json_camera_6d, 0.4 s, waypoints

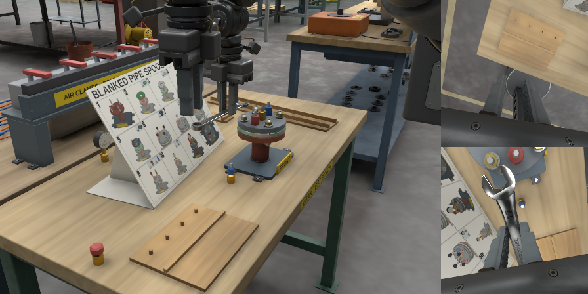R 17 -93 1015, 0 91 42, 81 25 -53, 17. L -46 -67 668, 0 91 42, 36 -40 85, 24. Base. Camera 541, 0 -91 -42
{"right": {"position": [0.017, -0.093, 1.015], "rotation": [0.585, -0.346, 0.733, 0.811, 0.246, -0.531], "gripper": 0.017}, "left": {"position": [-0.046, -0.067, 0.668], "rotation": [-0.935, -0.150, 0.322, 0.356, -0.395, 0.847], "gripper": 0.024}, "base": [0.000, 0.000, 0.000]}

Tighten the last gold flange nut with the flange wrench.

{"right": {"position": [0.034, -0.059, 1.014], "rotation": [0.401, -0.390, 0.829, 0.916, 0.168, -0.364], "gripper": 0.000}, "left": {"position": [-0.046, -0.067, 0.668], "rotation": [-0.935, -0.150, 0.323, 0.356, -0.395, 0.847], "gripper": 0.024}, "base": [0.000, 0.000, 0.000]}
